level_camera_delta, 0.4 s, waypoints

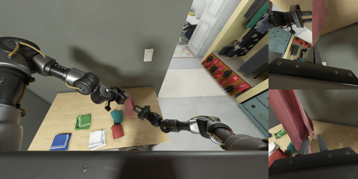R 9 717 357, -74 27 62, 64 0 77, 30. L -45 500 338, 54 70 46, -64 0 77, 2. Base. Head 0 52. Camera 1629, 0 79 61, 100 0 0

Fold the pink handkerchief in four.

R490503508500500500500 L499500500500500500498 B500500500
